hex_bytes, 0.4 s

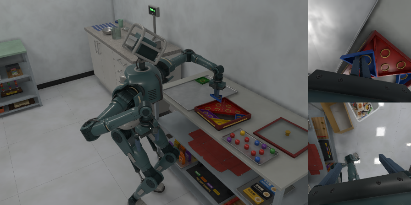R -73 901 1088, -1 100 -1, -75 -1 -66, 110. L 414 1037 1770, 0 100 0, 75 0 -66, 4. Base. Camera 1118, -2 52 85, 100 5 0

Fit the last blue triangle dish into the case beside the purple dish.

800800800800800800000422A598198047FB87CF56800800800
